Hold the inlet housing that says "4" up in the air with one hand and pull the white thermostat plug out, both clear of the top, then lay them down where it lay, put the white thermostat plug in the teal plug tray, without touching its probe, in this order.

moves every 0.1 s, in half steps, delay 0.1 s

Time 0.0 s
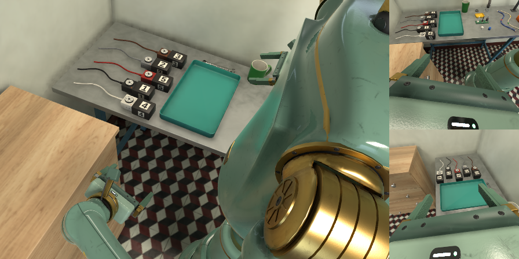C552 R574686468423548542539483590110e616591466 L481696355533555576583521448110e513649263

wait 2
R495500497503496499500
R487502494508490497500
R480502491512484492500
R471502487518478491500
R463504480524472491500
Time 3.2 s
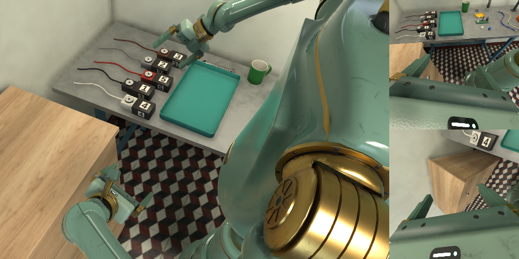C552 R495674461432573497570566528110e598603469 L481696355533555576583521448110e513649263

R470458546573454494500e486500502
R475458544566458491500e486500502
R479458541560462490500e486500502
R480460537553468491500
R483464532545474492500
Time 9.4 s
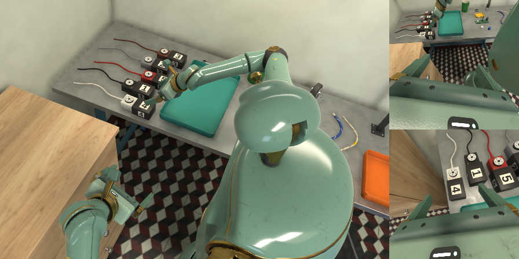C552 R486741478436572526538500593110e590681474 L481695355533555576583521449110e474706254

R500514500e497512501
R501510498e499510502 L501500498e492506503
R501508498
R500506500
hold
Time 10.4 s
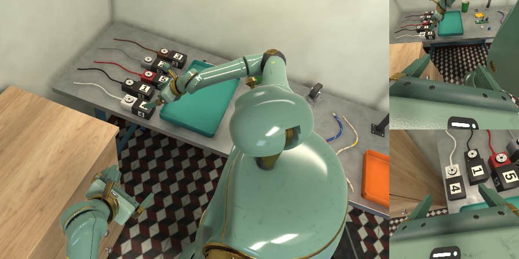C552 R485746479436572526538500593095e589686474 L481696355533555577583521449110e473707254

R481554509
R478562510
R478564510501500498500
R479558508
R482550505
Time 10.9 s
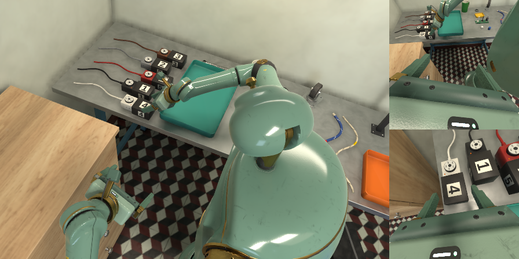C552 R480762481436572526538500593078e582698471 L481696355533555577583521449110e473707254

R487538505
R489528504
R492518503
R497510501
R500504500
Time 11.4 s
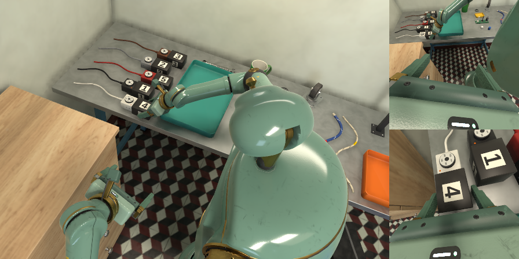C552 R476770482436572526538500593078e578703469 L481696355533555577583521449110e473707254

hold
hold
R500500500500500500460
R500500500500500500460
R500500500500500500460
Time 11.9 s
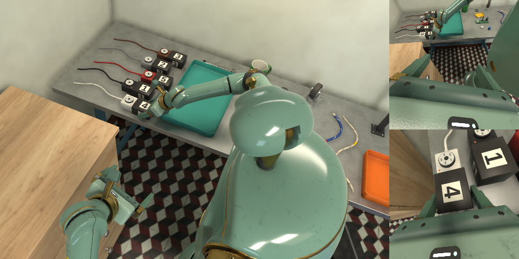C552 R476771482436572526538500593064e578703469 L481696355533555577583521449110e473707254

R500500500500500500490
R500500500500500500490
R500500500500500500490
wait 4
R501484498
R501464498 L499500502500502500466
R502432496501494503500 L498500508497502501500
R505406494501488503500 L494502517496504500500e481486518
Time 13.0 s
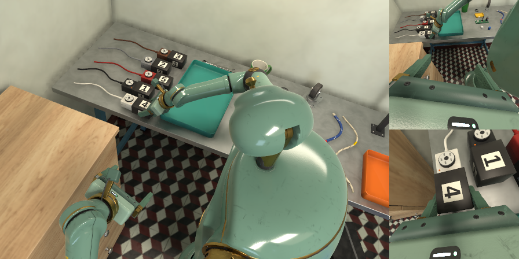C552 R476766482436573526537500593065e580699471 L481696355534555576583521448076e472707255

R506392487500480500500 L489506533494508499500e470480532
R508392482500472500500 L483508547492512498500
R509390476499468502500 L477508555491512500500
R511390467499466502500 L477510558491512500500
R512400455501464503500 L477510558491514500500
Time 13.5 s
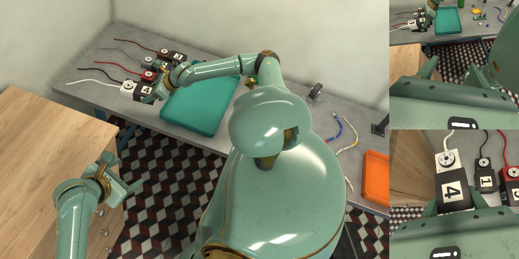C552 R479738477432573510515500599065e587681475 L476698367541560569578516439076e464702270

R510412441501462503500 L477510558491514500500
R510430425499462502500 L477510558491512500500
R510444412499462502500 L475510559491512500500
R509460400499464502500 L475508559489512499500e492476583
R507472391499464502500 L477508560489512499500
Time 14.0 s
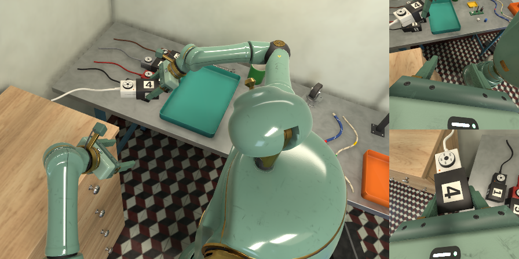C552 R482719458432573487481500598065e590675476 L470701383550565557569509428076e459696291

R507482386499464502500 L477510560490512502500
R507488384499464502500 L475510559490512502500
R508490387499466502500 L477508555491512500500
R507492395497470501500 L478508552493512501500
R506494421497478501500 L484506539495508502500
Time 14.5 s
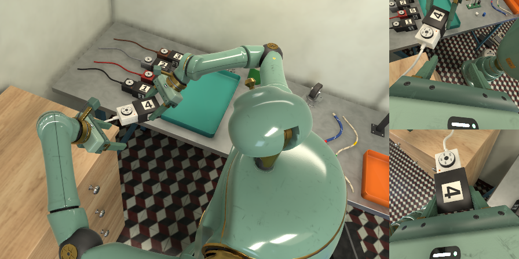C552 R484716431439573468454499589065e584680476 L464703397557569545560502420076e461687310

R504494449499486502500 L490504526497504501500e517484548
R504494473499492502500 Le511498525
L501500503500500500500
hold
R500498500
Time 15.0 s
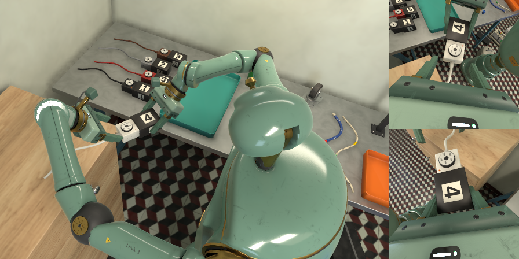C552 R484716419443572461443500582065e579684476 L461704403559571540556500417076e464683321

hold
hold
R501496498
hold
L501498498
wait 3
L509506504
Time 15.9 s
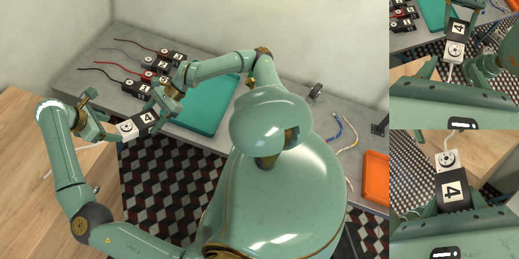C552 R484716419443572461443500582065e578684476 L461704403558571540556500417076e464683320

L515516509
L524528515
L526534519
L524534515
L519528511
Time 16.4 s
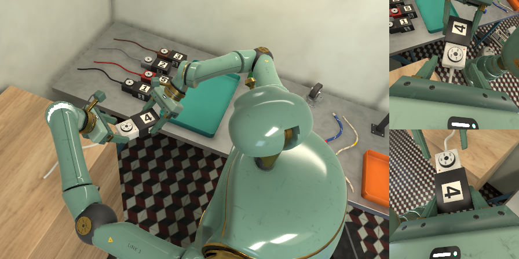C552 R484716419443572461443500582065e578684476 L467712407558571540556500417076e466688322

L512520508
L506510505
L504504502
hold
hold
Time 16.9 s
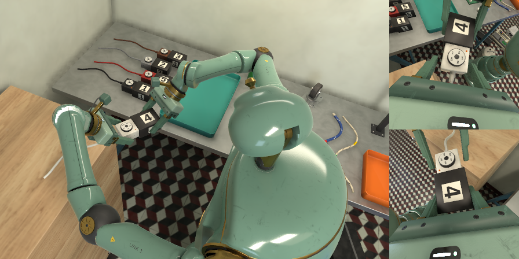C552 R484716419443572461443500582065e578684476 L468715409558571540556500417076e467690323

L501498498500500500460
L501498498500500500460
L501500498500500500460
L501500498500500500490
L501498498500500500490
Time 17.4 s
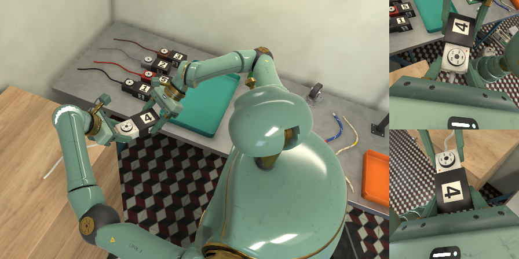C552 R484716419443572460443500582065e578684476 L468715408559571540556500417054e467690323

L500498500500500500490
hold
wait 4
L497500496
L493500492
L484498486
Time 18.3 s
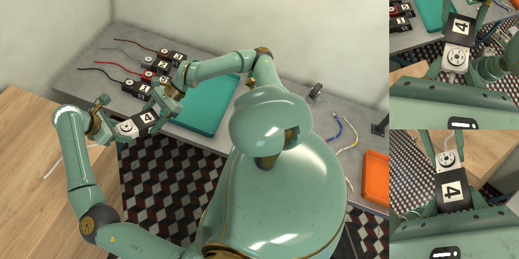C552 R484716419443572461443500582065e578684476 L468715408559570540556500417054e467690323

L475498482
L468498479
L460500472
L455498468
L452498465
